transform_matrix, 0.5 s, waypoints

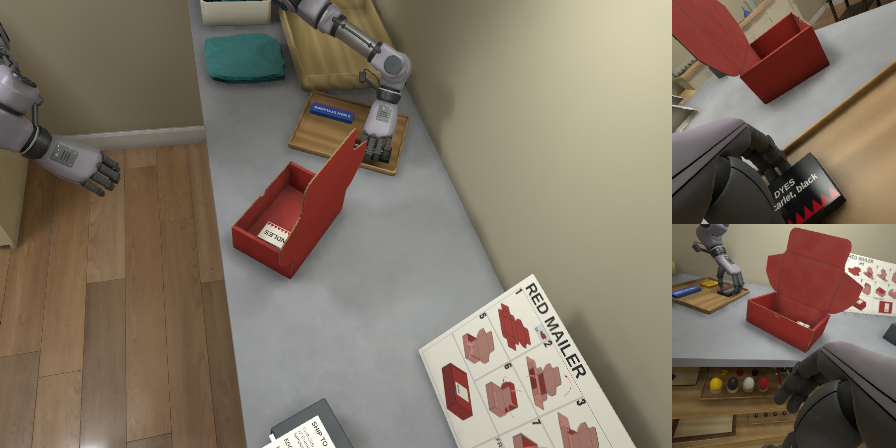R 268 -134 133, -23 30 -93, 80 60 0, 39, tips 15 19 125, 23 73 126, 5 74 126, -13 74 121, -34 74 109. L 446 499 21, 0 0 -100, -58 81 0, 50, tips 15 -14 124, 23 -79 126, 5 -78 125, -14 -78 122, -34 -74 109. Base. Camera 1080 -271 986, -40 45 -80, 62 78 12
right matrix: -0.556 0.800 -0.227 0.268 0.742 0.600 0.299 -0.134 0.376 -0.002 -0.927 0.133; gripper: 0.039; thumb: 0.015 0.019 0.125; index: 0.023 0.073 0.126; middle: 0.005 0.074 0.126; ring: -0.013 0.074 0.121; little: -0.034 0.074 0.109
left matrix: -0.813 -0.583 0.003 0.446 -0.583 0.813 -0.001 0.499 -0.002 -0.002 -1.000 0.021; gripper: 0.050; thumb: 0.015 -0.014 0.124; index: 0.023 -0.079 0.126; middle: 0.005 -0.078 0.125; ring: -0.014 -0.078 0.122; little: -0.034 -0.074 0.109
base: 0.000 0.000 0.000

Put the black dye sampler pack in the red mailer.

right gripper: 0.040; ring: -0.013 0.074 0.122
left matrix: -0.813 -0.583 0.003 0.447 -0.583 0.813 -0.001 0.494 -0.002 -0.002 -1.000 0.056; gripper: 0.036; thumb: 0.015 -0.025 0.123; index: 0.023 -0.073 0.125; middle: 0.005 -0.073 0.124; ring: -0.014 -0.076 0.122; little: -0.033 -0.073 0.109
